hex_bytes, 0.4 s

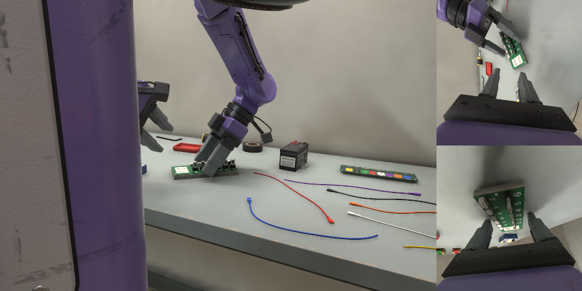R -28 213 666, -55 82 -15, 26 0 -97, 76. L -118 134 601, 39 67 64, -35 74 -57, 40. Camera 236, 0 25 97, 100 -1 0

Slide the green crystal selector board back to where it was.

8008008007FA7FD800755800800800800800800930
